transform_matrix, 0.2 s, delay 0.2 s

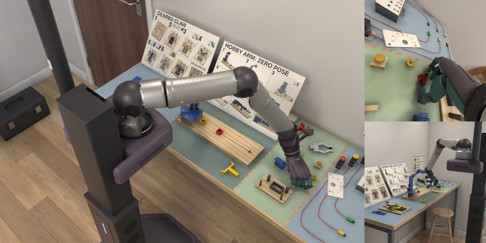R 483 -437 1, 0 0 -100, -36 -93 0, 30, tips 16 16 107, 16 78 108, 6 43 74, -10 41 66, -22 39 59. Base. Camera -443 -708 1248, 50 49 -72, 68 -74 -3
matrix: 0.932 -0.362 -0.004 0.483 -0.362 -0.932 0.002 -0.437 -0.005 0.000 -1.000 0.001; gripper: 0.030; thumb: 0.016 0.016 0.107; index: 0.016 0.078 0.108; middle: 0.006 0.043 0.074; ring: -0.010 0.041 0.066; little: -0.022 0.039 0.059
base: 0.000 0.000 0.000

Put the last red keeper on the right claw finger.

matrix: 0.932 -0.361 -0.003 0.482 -0.361 -0.932 0.001 -0.437 -0.003 0.000 -1.000 -0.006; gripper: 0.029; thumb: 0.017 0.018 0.107; index: 0.016 0.075 0.108; middle: 0.006 0.044 0.074; little: -0.021 0.040 0.058
